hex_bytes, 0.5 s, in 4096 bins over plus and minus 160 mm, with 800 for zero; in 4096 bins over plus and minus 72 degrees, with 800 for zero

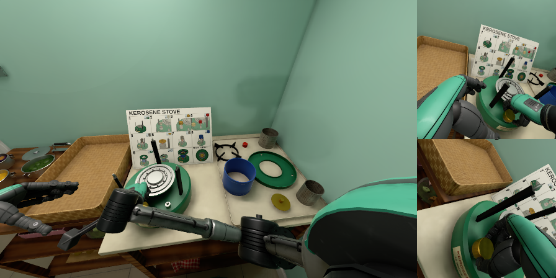R -214 474 226, 13 99 9, -57 0 82, 20, tips 14 23 124, 14 74 125, 6 44 67, -10 40 59, -21 39 54. L -349 339 168, 79 59 18, 29 -10 -95, 96, tips 15 12 123, 21 -106 124, 4 -106 125, -13 -107 122, -28 -104 102. Base. Head -23 35. Camera 580, 2 61 79, 100 -2 0

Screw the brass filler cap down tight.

7F980080080C800806F0C7F17838287F287F82A8008017DC8008008007FA80E7F1800800800800800800000800800800800800800800800800800800800800800800800800800800800
